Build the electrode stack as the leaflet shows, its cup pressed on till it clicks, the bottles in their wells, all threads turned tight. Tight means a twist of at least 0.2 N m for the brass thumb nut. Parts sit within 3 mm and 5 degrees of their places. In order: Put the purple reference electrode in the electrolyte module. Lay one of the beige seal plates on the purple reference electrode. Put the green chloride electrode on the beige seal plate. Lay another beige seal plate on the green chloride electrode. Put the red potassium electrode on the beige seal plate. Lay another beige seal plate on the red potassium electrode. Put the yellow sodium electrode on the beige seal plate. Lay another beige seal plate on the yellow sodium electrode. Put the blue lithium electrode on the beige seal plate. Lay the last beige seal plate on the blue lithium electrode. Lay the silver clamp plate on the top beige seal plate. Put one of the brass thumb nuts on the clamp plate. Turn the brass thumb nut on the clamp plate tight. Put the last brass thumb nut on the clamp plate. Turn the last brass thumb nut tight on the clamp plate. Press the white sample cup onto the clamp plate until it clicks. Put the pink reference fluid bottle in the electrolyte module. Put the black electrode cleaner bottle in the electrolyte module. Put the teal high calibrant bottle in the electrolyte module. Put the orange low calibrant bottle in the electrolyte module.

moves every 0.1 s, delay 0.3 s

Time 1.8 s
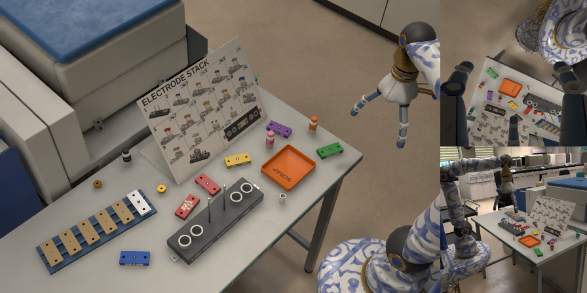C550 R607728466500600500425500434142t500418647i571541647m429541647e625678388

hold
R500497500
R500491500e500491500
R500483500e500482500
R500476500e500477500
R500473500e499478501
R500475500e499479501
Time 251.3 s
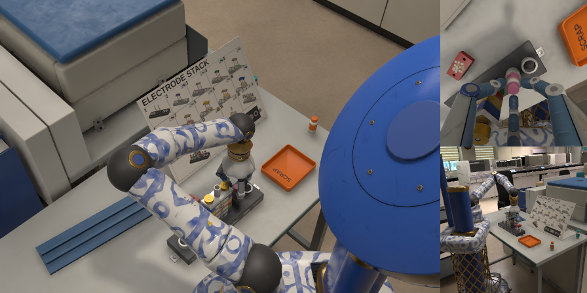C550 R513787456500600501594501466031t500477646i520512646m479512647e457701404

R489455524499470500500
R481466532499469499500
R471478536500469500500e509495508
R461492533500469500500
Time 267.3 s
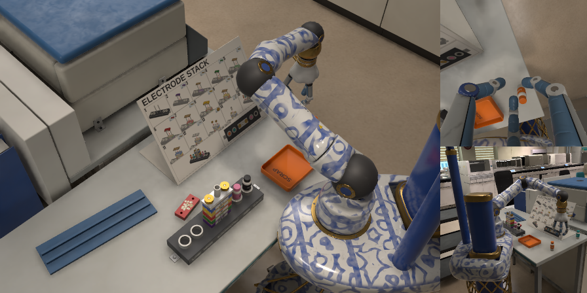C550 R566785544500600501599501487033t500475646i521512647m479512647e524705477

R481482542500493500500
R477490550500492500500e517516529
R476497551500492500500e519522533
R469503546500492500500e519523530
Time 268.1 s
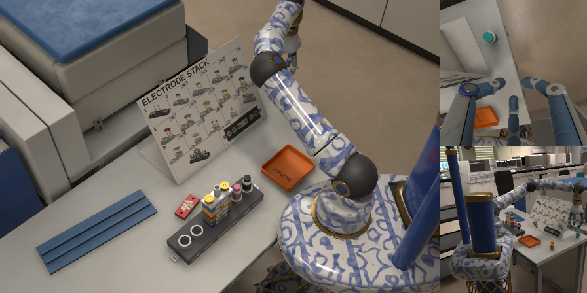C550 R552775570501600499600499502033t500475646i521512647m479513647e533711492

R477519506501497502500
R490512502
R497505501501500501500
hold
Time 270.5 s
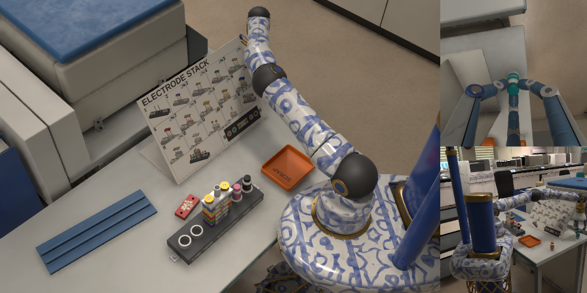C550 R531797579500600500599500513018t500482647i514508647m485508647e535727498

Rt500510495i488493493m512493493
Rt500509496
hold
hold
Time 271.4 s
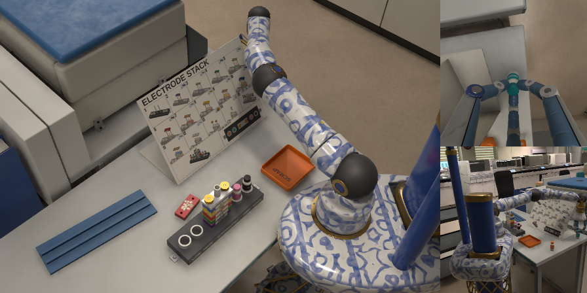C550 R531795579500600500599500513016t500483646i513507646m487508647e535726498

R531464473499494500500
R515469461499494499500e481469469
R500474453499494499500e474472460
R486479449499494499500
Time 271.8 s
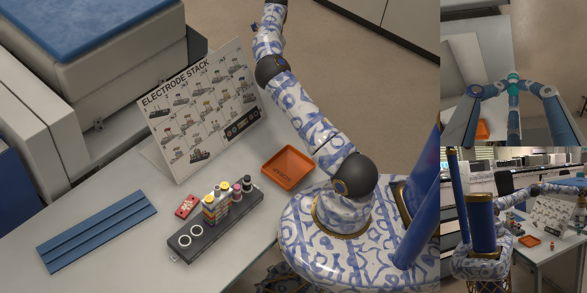C550 R545781577500600501598500519016t500483646i513507646m487508647e536716496

R479483449499494499500
R474487450499494499500
R471489450499494499500e480484450
R469490451498494499500e483488451
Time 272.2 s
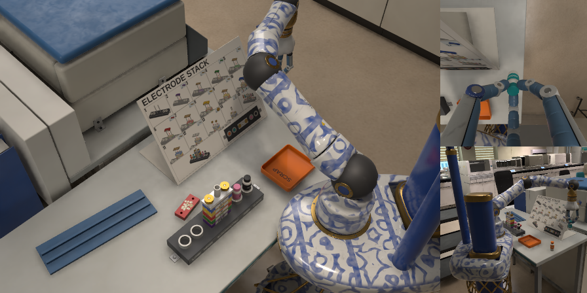C550 R546770559499600501596501527016t500483646i513507646m487508647e527703480

R468491452498494499500e487490451
R468493452499494499500e490491450
R467493452499494500500e493493450
R466494453499494500500
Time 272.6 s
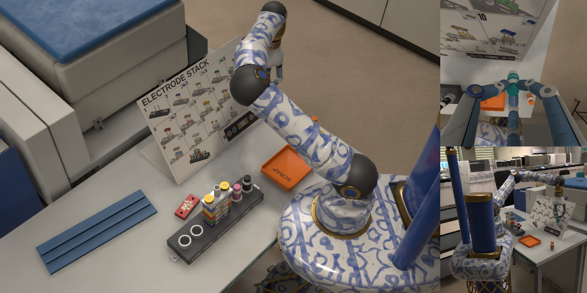C550 R535765539500600501594500535015t500483646i513507646m487508647e519695459

R466495453499494499500
R466495453499494499500
R466496453499494500500e502500456
R467496454499494500500e503502457
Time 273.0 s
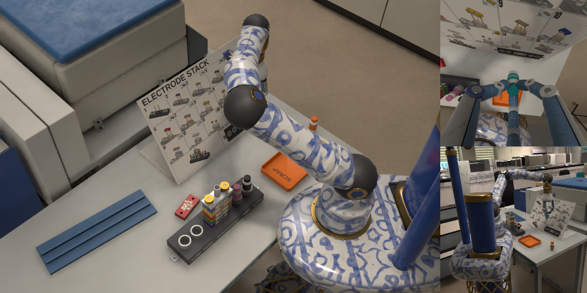C550 R522762519499600501590500543015t500483646i513507646m487508647e516692438

R467497454499494500500e505503459
R466497454499494500500e507503462
R467498453499494500500e509505464
R467499453499494500500e510505466
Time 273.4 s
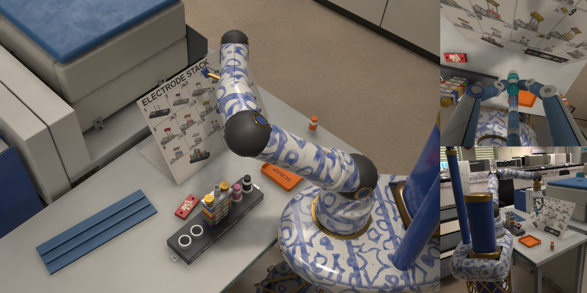C550 R508760499500600501586499551015t500483646i513507646m487508647e517692418

R468499454499494500500e510506469
R468500454499494501500e510506471
R469501453499494501500e510507472
R471502452500494500500
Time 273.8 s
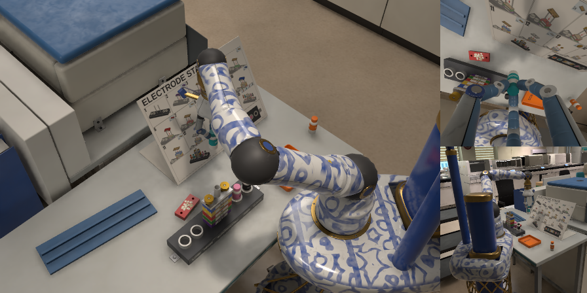C550 R494759479500600501581499558015t500483646i513507646m487508647e520694402

R473504451500494500500
R476507449499494500500
R482510448499494501500e513510475
R493516450499494501500e518511471
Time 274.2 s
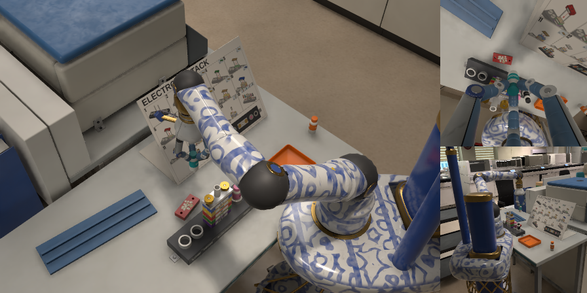C550 R482760459500600501576499565015t500483646i513507646m487508647e524697390

R505523454499494500500e522511470
R520530465499494500500
R530533477500495500500
R528529489500496500500
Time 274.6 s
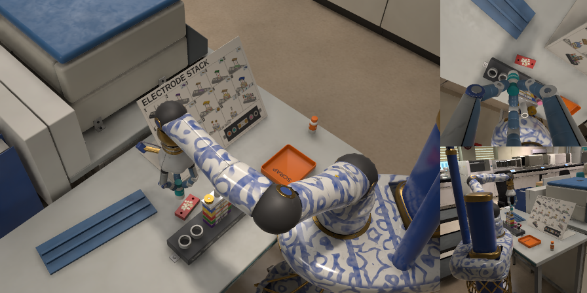C550 R474764438500600501570499572015t500483646i513507646m487508647e530701379

R519523497
R509513500
R503504500
hold
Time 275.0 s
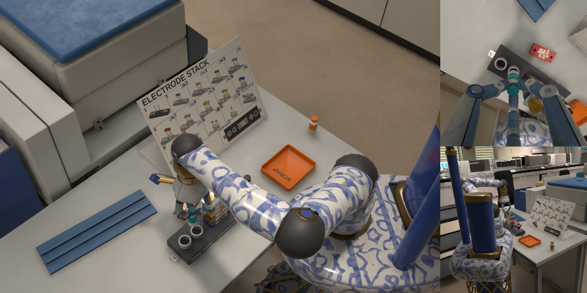C550 R484777427500600500564500576016t500483646i513507646m487508646e540704369

Ri488495494m512494494
hold
hold
R499501500
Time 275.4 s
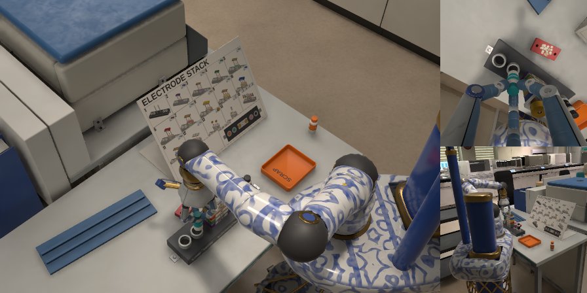C550 R487781427500600500564500577016t500483646i513507646m487508646e541705368

R498503500
R498504501
R498505501
R498505500
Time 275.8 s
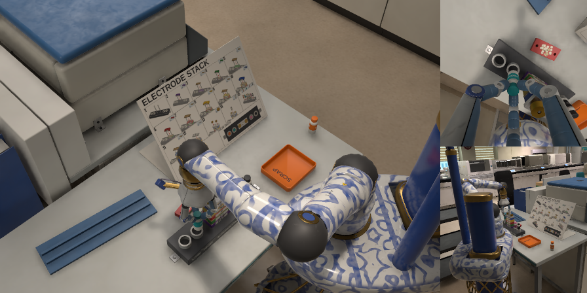C550 R486781427500600500564500577016t500483646i513508646m487508647e541705368

R499505500e497506498
R499504500
R500504500
R500504500
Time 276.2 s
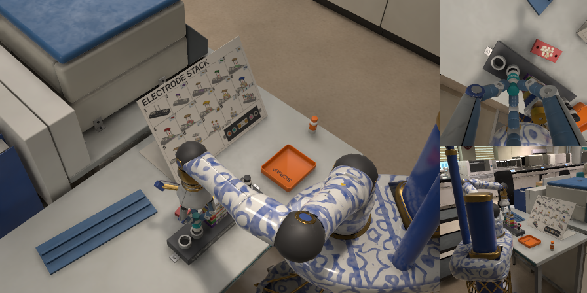C550 R486783427500600500564500577016t500483646i513508646m487508647e540706368

R500504500
R500504500
R500504500
R500504500
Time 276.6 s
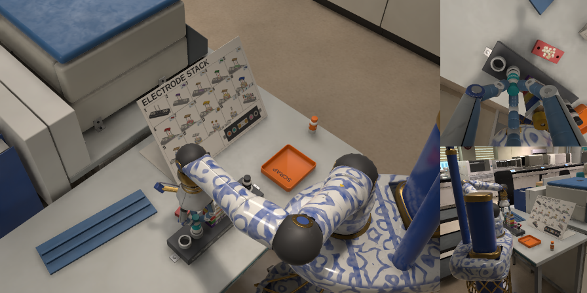C550 R485785427500600500564500577016t500483646i513508646m487508647e539707367

R500505500
R500505501
R500505501
R500504500t500504498i494497497m506497497
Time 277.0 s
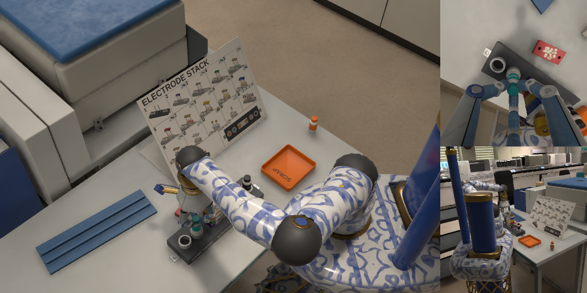C550 R485787427500600500564500577016t500483646i513508646m487508647e538708367

Rt500499500i499500500m501500500
Ri501500500m499500500
Rt500499500i501501500m499501500
Rt500498500i502501500m498501500
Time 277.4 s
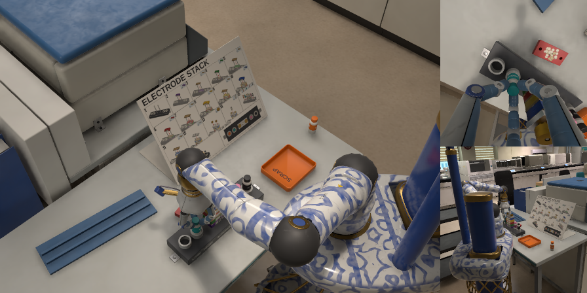C550 R485789427500600500564500577016t500483646i513508647m486508647e538709367

Rt500497500i502501500
Rt500495500i505503500m495503500
Rt500497500
hold
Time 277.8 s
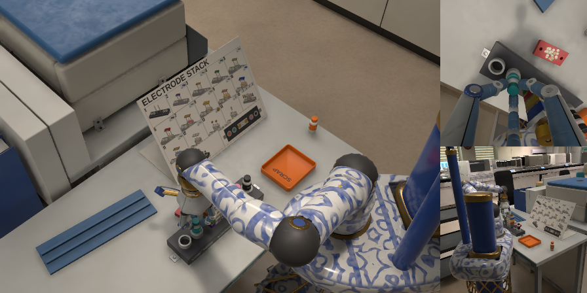C550 R485789427500600500564500577021t500480647i515509647m484509647e538709367

hold
hold
hold
R500486500t500498500i502501500m499501500
R501472498500499500500
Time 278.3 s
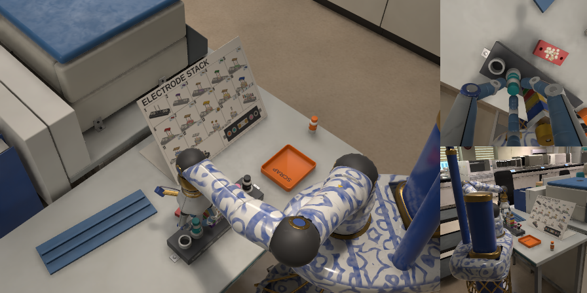C550 R485789427500600500564500577030t500477647i520512647m480512647e538709367

R503459494500495500500e515483500
R507453490500491500500e521480499
R517453493500489500500e526477499
R528458502500488499500e527475501
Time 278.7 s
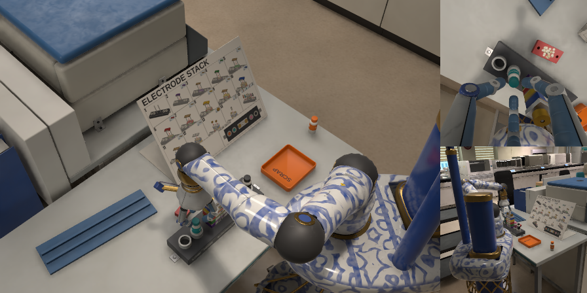C550 R486781426500600500563500578033t500475647i522512647m479512647e540706368

R536469516500487499500e523476505
R540480528500487499500
R540488535500488499500
R539493539500488499500
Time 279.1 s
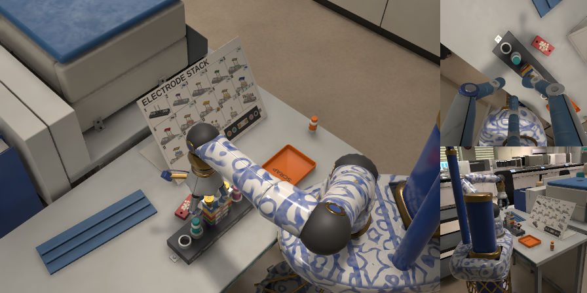C550 R494763425499600500550500587034t500475647i522513647m479513647e550697367

R538496541500488498500
R537498542500487498500
R537500542501487499500
R537501543501487499500
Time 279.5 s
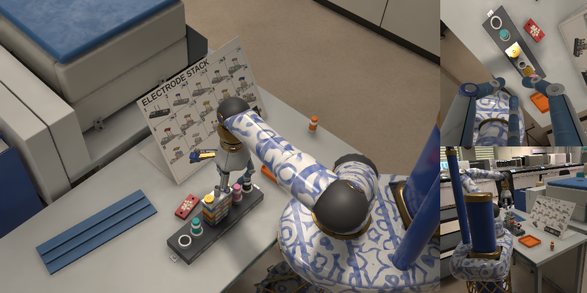C550 R510758440499600499534501594034t500475647i522513647m479513647e556686373

R536502543501488499500
R535503544501488499500
R535503544501487499500
R535504544501487500500
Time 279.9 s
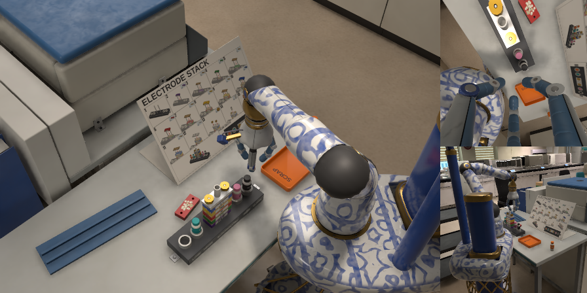C550 R525758458500600499516501599034t500475647i522513647m479513647e557676384

R534505544501487500500
R534506544502488499500
R534507544502488499500
R533508544501487499500
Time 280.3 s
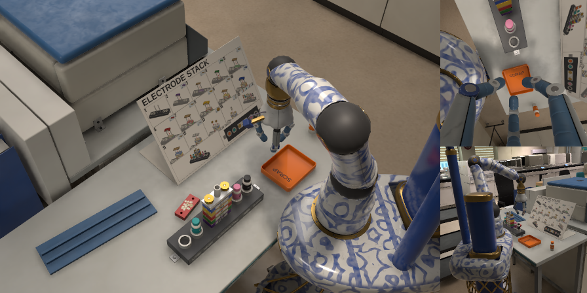C550 R540759476499600499498501600034t500475647i522513647m479513647e558666402

R533509544501487499500
R533511544501487500500
R532513544502487500500e560501557
R531515544502487500500e559509554
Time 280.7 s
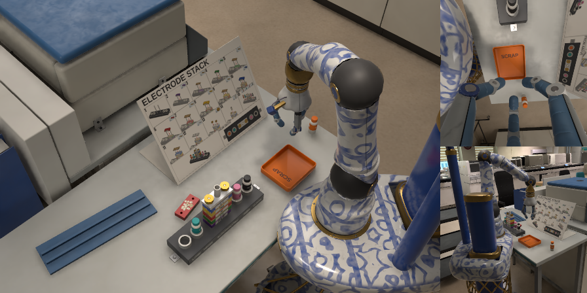C550 R554762494500600499480501598034t500475647i522513647m479513647e567659424

R530519543501488499500e549515550
R529522541501488499500
R527528539501488500500
R523531534502488500500
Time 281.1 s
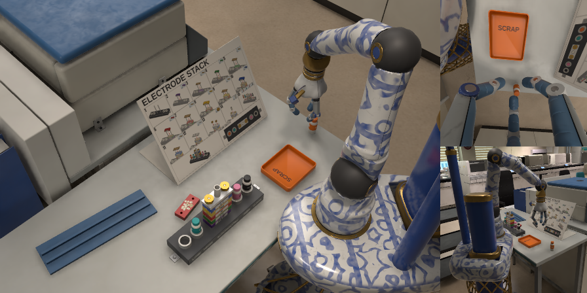C550 R567768512499600499463501593034t500475647i522513647m479513647e590659448

R516530523502492499500
R508524513502496499500e516516521
R503513505e512510511
R501504502501499500500e505504503
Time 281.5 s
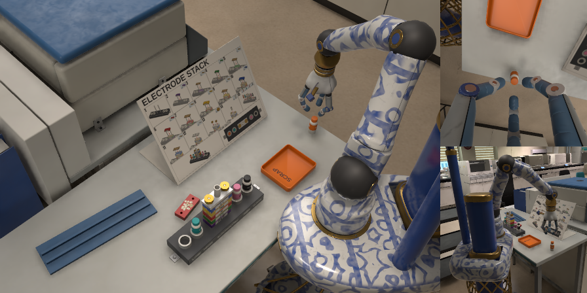C550 R578780528499600499448501586034t500475647i522513647m479513647e606669467

hold
hold
hold
hold
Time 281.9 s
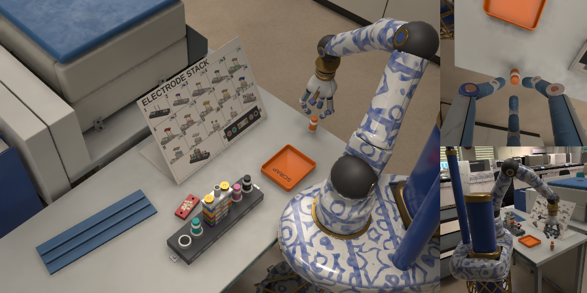C550 R579785530500600500446500584034t500475647i522513647m479513647e611674473

hold
R500500501
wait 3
R500508502
R500517505e507511514
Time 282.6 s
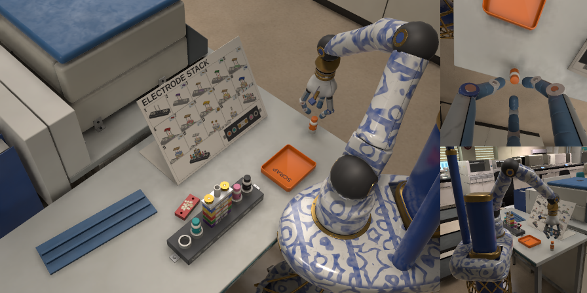C550 R579785530500600500446500584034t500475647i522513647m479513647e611674473

R500522504e511515516
R500521502e508514514
R500517500e506511510
R499512500e505508507
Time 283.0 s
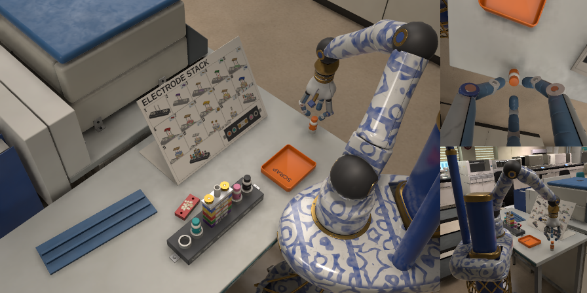C550 R579790531500600500446500584034t500475647i522513647m479513647e612676475

R500506500
hold
R500500500
Rt500503500i497498500m503498500
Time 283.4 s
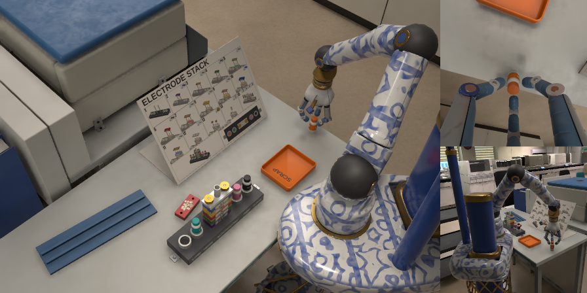C550 R579796532500600500446500584034t500475647i522513647m479513647e615681480

Rt500505500i495497500m505497500
Rt500505500i495497500m505497500
Rt500505500i495497500m506497500
Rt500505500i495497500m506497500
Rt500505500i495497500m506496500
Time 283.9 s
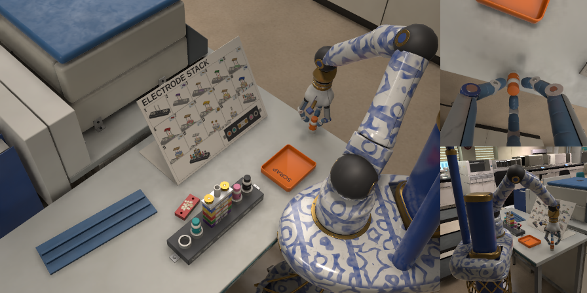C550 R579796532500600500446500584029t500478647i520511647m481511647e615681481

Rt500501500i498499499m503497499
Rt500504498i494497497m505496497
Rt500507496i490495494m509495494
Rt500510495i488493493m512493493
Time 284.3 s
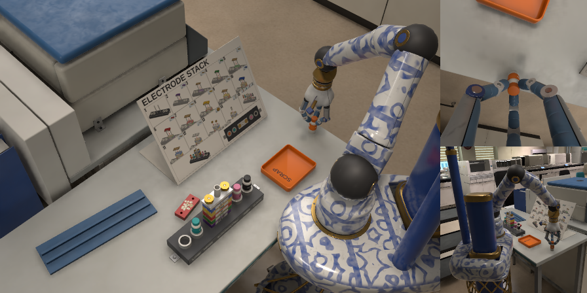C550 R579796532500600500446500584018t500483647i515509648m486508648e615681481

hold
hold
R496488495
R490476490500499500500
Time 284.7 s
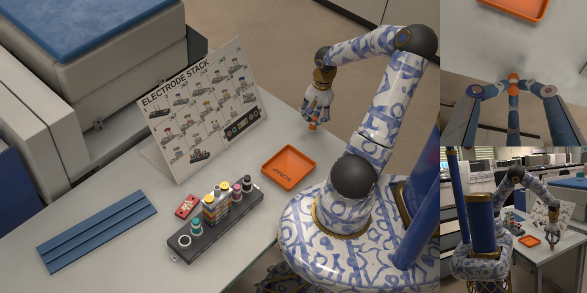C550 R579796532500600500446500584016t500483646i514508647m487507647e615681481

R478472479500497500500
R467476469500495500500
R460481464499493500500
R457484464499493500500
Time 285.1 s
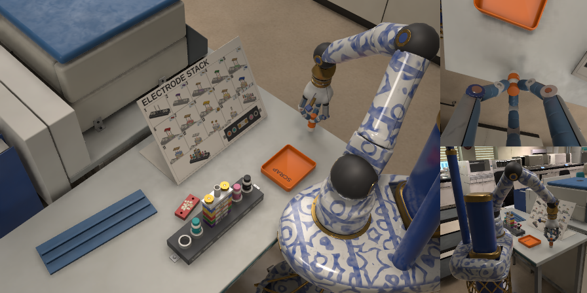C550 R576790529500600500445500584016t500483646i514508646m487507647e614678477

R455486465499493500500
R454487465499493501500
R454488465499493501500
R454488465499493501500
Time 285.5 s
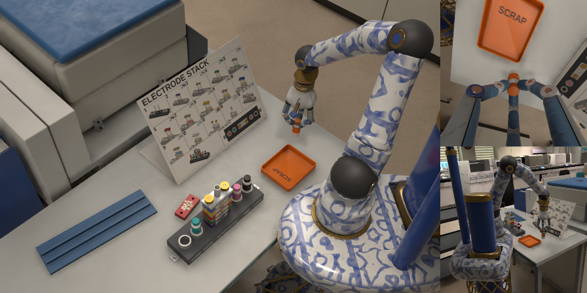C550 R560782514501600501438500578016t500483646i514508646m487507647e606670469

R453489466499493500500
R453489466499493500500
R452489467499493501500
R453490467499494501500i490493495m512494494
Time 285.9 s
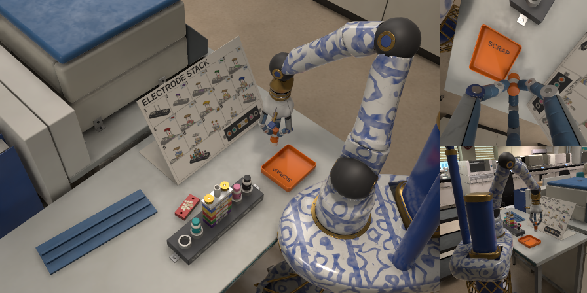C550 R541777499501600501430500572016t500483646i514508646m487507647e596665465

R452490466500494501500
R452490467500493501500
R452490466499493501500
R453491467499493501500
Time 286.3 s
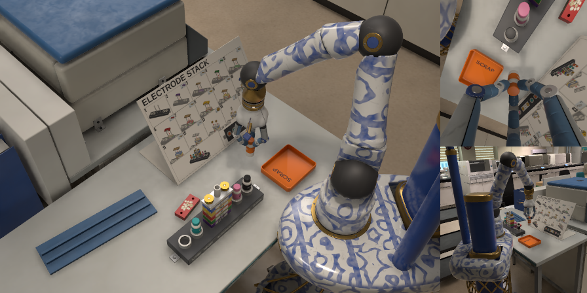C550 R521773485501600500424501565016t500483646i514508647m487508647e587665465

R453491466499493501500
R453491466500493501500
R453491466500493501500
R454491465500493501500
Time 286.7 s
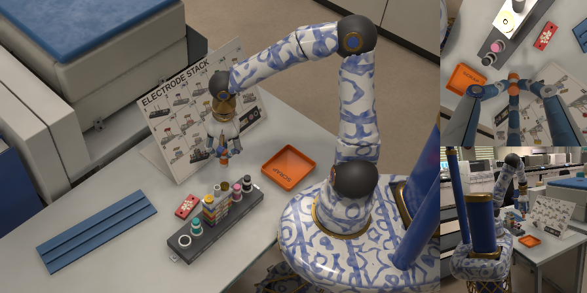C550 R501769471501600500418500557016t500483646i515508647m488508647e574667468

R455492464500494501500
R455492463500494501500
R456493462499493501500
R459494460500493501500
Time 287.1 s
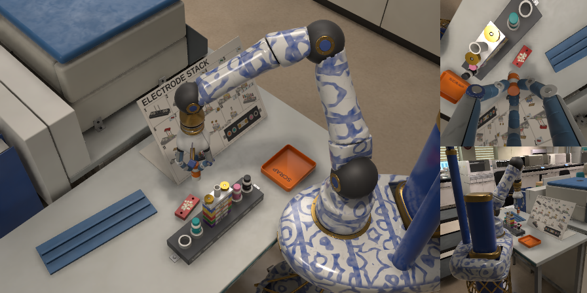C550 R482765456501600500413500549016t500483646i515507647m488508647e558672471

R465496456500493501500i488494494m510492494e463514480
R474499453500493501500
R499508457500493501500
R524518465500494501500
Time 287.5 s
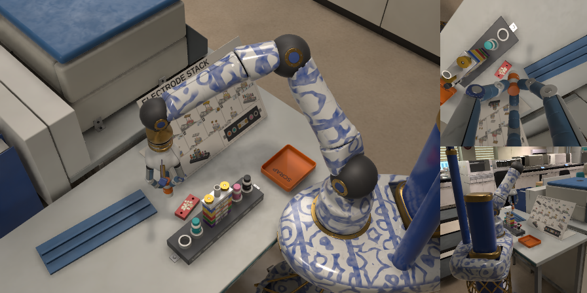C550 R464762440501600500408501540016t500483646i515507647m488508647e540679468

R538527479500494501500
R539533490499494500500
R528533497499495500500
R516527499
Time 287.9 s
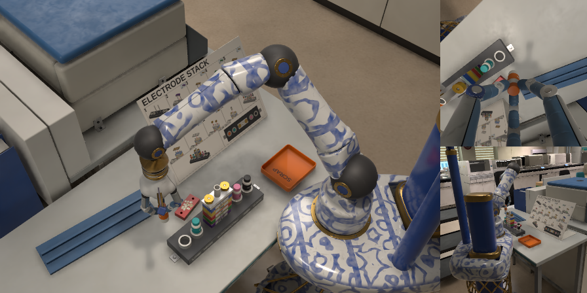C550 R467767423500600501405500531016t500483646i514508647m488508647e533681461

R506515500
hold
R501500501
hold
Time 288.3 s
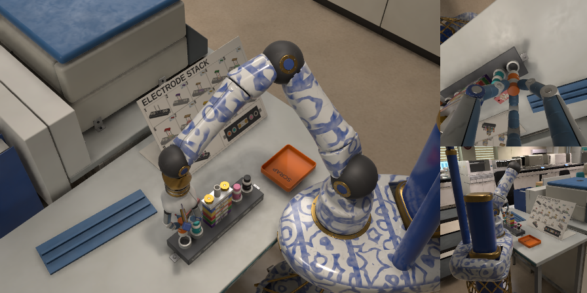C550 R477780421500600500403500526016t500483646i514508647m487508647e536680463

hold
R500501499
R500503497
R501504496
R501504497
